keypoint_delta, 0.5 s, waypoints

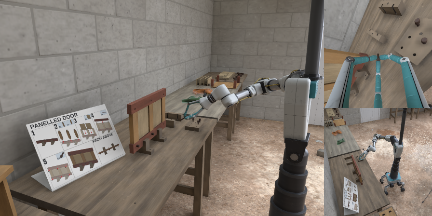R 156 507 1539, -70 64 31, 59 76 -26, 7, tips 0 -9 198, 9 6 199, -8 6 199. Base. Camera 1439, 0 28 96, 100 0 0

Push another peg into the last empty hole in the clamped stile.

R478562452463395515450426521t500519492i474484487m524485488 B500500500
